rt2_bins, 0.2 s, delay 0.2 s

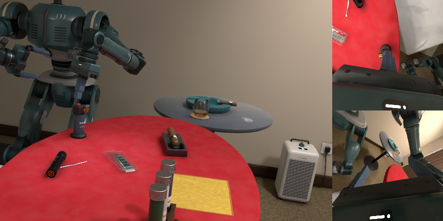R 367 90 208, -79 56 -24, 9 49 87, 110. L 558 334 156, 22 -14 -96, -53 -85 0, 0. Camera 1732 812 482, -95 -13 -27, -16 98 10

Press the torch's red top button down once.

0 128 128 128 128 128 128 1 129 127 125 128 128 128 254
